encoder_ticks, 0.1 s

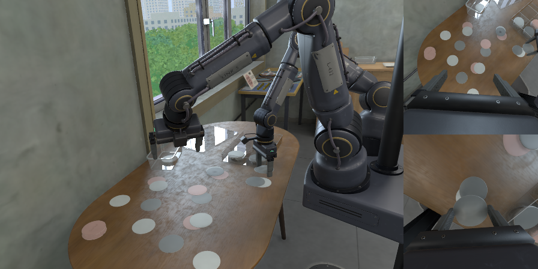R joints -25 62 7 104 -47 33 12, 387 25 809, 0 0 -100, 87 -50 0, 78. L joints 17 10 -36 95 28 61 -98, 394 479 1065, 44 -27 -86, -53 -85 0, 110. Torso joints 549. Base. Camera -167 956 1398, 65 -67 -37, -73 -68 -6
1767,2750,2125,3231,1517,2429,2180,78,2241,2158,1641,3130,2367,2743,931,110,549,0,0,2048

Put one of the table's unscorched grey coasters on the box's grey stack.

1817,2717,2143,3226,1522,2460,2127,78,2241,2159,1641,3131,2368,2741,930,110,550,0,0,2048
